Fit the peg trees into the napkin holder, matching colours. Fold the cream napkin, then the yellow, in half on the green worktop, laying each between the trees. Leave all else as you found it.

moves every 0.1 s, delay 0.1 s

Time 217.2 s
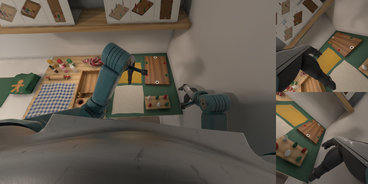C563 R567627307500600500509500600096t515488623i524605624m506606625e572609218 L492599330500600500491500400096t515512623i521394624m504394625e450603276

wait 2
Ri501500500
Ri502500500m501500500
Rm502500500
Rm502500500
hold
Ri501500500
hold
Ri500498501
R488505505501496500500t500505501i500491501m500494500e509499503
R470513512501489499500t500511501i500486501m500488500e512500509
R459518516501484498500t500512501i500488500m500488500e508501515
R456519518502483498500t500513500i500490500m500488500e509501519
R455519518502483498500t500512500i500489500m500488500e505501521
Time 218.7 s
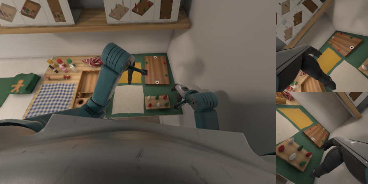C563 R551633313502600502489498599074t515502624i524589626m506592625e577609224 L492599330500600500491500400096t515512623i521394624m504394625e450603276

R455520517502483499500t500512500i500489500m500488500e496502522
R455519517502482499500t500512500i500491500m500488500e494502523
R457518517502482499500t500506500i500498500m500497500e501500529
R463517515502485499500t501520497i499491499m500491498e502499527
R472516511502489499500t500501500i500498500m500497500
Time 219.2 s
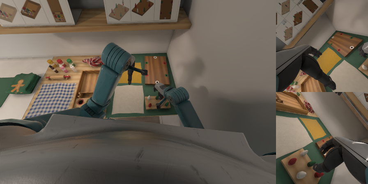C563 R530643321505600506461496592048t515516624i524578626m506579625e576610238 L492599330500600500491500400096t515512623i521394624m504394625e450603276

R481516507501493500500t500506499i500495499m500494499
R490519504t499493501i501503500m500502501e499499505
R496516502e504499503
R499509500e503500501
R500503500t500498500
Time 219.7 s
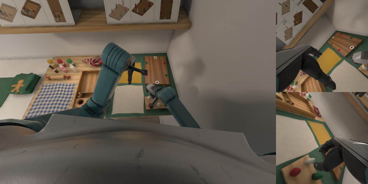C563 R523651324505600507454496589044t515518624i524576625m506576625e575609241 L492599330500600500491500400096t515512623i521394624m504394625e450603276

hold
R500500500500499500500
hold
R500500500500500500500t500501500m500499500
R500509500t500505500i500495500m500495500
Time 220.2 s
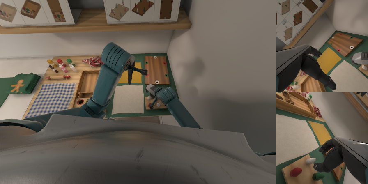C563 R523652324504600507453496588044t515517624i524576625m506577625e575609241 L492599330500600500491500400096t515512623i521394624m504394625e450603276

R500524499
R500530498t500505500i500495500m500495500
R500525499t500504500i500496500m500496500
R500520500t501504499i499498500m500497499
R500519500t501514497i499493499m500493498
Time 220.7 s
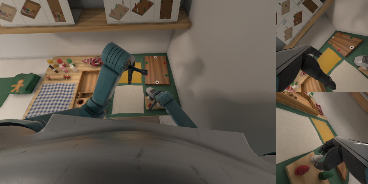C563 R523664324504600507453496588030t515525624i524569625m506569625e574610240 L492599330500600500491500400096t515512623i521394624m504394625e450603276

R500514500t500502500i500499500m500498500e503499503
Rt500508499i500495499m500496499
R501501500t499494502i500502501m500503501
Rt500494501
Rt500493501
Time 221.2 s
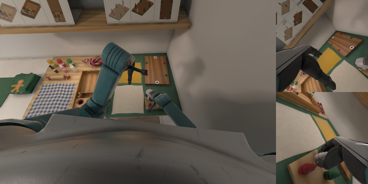C563 R523668324504600507453496588023t515529624i523567625m506567625e574609241 L492599330500600500491500400096t515512623i521394624m504394625e450603276

Rt500497500
Re495501497
Rt500501500e486503492
R499500500e480503489
Re481503490
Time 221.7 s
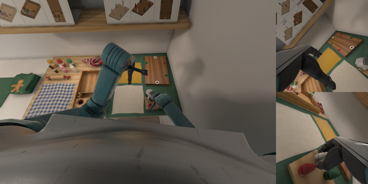C563 R523668324504600507453496588029t515525624i523568626m506569625e569610238 L492599330500600500491500400096t515512623i521394624m504394625e450603276

R500500500
hold
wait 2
Rt500501500i500498500
Rt500505500i500494500m500495500
Rt500505500i500494500
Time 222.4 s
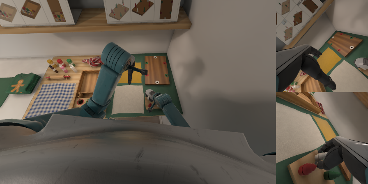C563 R523667324504600507453496588025t515527624i523566626m506567625e567611237 L492599330500600500491500400096t515512623i521394624m504394625e450603276

Rt500505500i500494500m500495500
Rt500501500i500498499m501500500
Rt500504499i500497499m500499500
Rt501506498i500496498m500499499
R500496500t501507498i500495499m500497499
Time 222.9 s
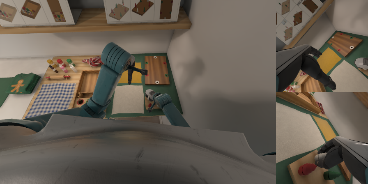C563 R523667324504600507453496588019t515530624i524563626m506564625e567611237 L492599330500600500491500400096t515512623i521394624m504394625e450603276

R500490500
R501481500i499495499e513498504
R502470500e523496510
R506461501500501500500e522496510
R512455502500503500500e515497507
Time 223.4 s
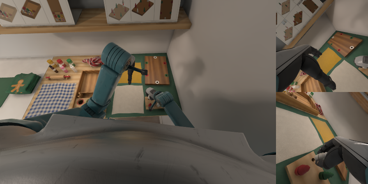C563 R524655324505600507454495589018t515530624i524562626m507563625e574610239 L492599330500600500491500400096t515512623i521394624m504394625e450603276

R517453503500505500500
R520453504500506500500
R517465503499504500500
R508483501499502500500
R503495502
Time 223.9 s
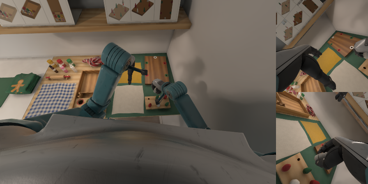C562 R532636325505600507460496592018t515530624i524562626m507563625e579609243 L492599331500600500491500400096t515512623i521394624m504394625e451603276

R502500502
hold
hold
hold
B501501503
B503504512
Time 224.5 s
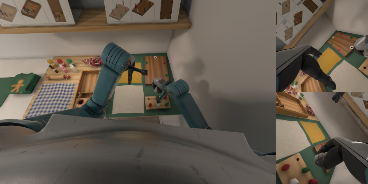C562 R532635325505600507461496592018t515530624i524562626m507563625e578609243 L492599331500600500491500400096t515512623i521394624m504394625e450603276

B507509523
Rt502507498i499494498 B510513534
B513518544
B515521554
B517524561
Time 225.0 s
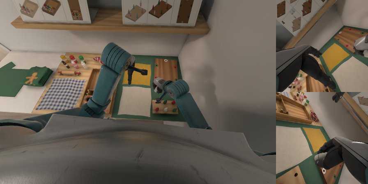C562 R532635325505600507461496592018t515530624i524562626m507563625e578608243 L492599331500600500491500400096t515512623i521394624m504394625e450603276

B518526567
B519528572
B520530575
B521530576
B520530575
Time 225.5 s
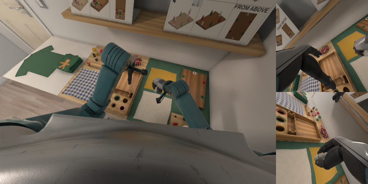C563 R532635325505600506461496592018t515530624i524562626m507563625e580608238 L492599330500600500491500400096t515512623i521394624m504394625e453603275

B519529573
B518527569
B517524563
B516521556
B513518547
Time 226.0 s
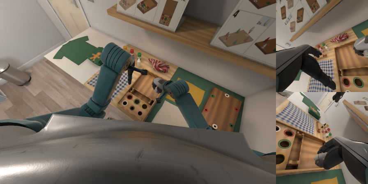C563 R532635325505600506461496592018t515530624i524562626m507563625e579608240 L492599330500600500491500400096t515512623i521394624m504394625e452603275

B510514537
B508510527
B505506516
hold
hold
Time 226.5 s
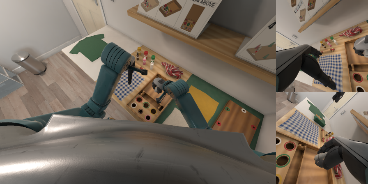C563 R532635325505600506461496592018t515530624i524562626m507563625e578608242 L492599330500600500491500400096t515512623i521394624m504394625e450603275

B500500500
R500499500 L500501500
Re500505502 L499505501e500505500
Re500509504 L500510500e500510501
Re499513506 L501513500e500514501
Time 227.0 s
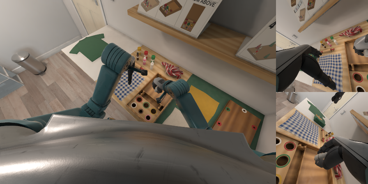C562 R532633325505600507461496592018t515530624i524562626m507563625e578608243 L492600330500600500491500400096t515512623i521394624m504394625e450603275

Re499515507 L500515500e501516502
Re499518509 L499517500e501519502
Re499519511 L500519500e503521501
Re498519511 L501519500e506522498
Re497519511 L500519500e508521497
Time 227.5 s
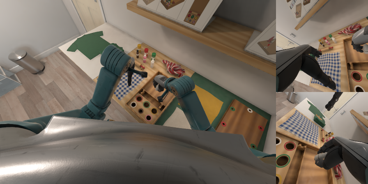C563 R532623323505600507461496592018t515530624i524562626m507563625e577608245 L492600328500600500491500400096t515512623i521394624m504394625e451604273

Rt503507499e498517511 L500517500e508520497
Re498515510 L500515500e507517497
R500500500e498512508 L500512500e505514498
R500501500e499508506 L500508500e504509498
Re499504503 Le502505499
